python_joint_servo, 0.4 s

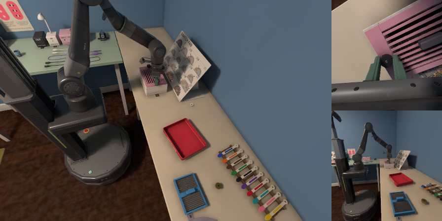R joints -4 34 93 0 53 27, 519 -36 95, 0 0 -100, 40 92 0, 24. Torso joints 411. Base. Camera 255 -737 749, 28 56 -78, 93 -37 7
arm.servo_j([-0.064, 0.589, 1.631, -0.001, 0.920, 0.475])
arm.gripper.move(0.024)
torso.move(0.411)
base.move(0.000, 0.000, 0.000)

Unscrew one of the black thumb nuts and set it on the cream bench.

arm.servo_j([-0.064, 0.582, 1.631, -0.001, 0.927, -0.476])
arm.gripper.move(0.000)
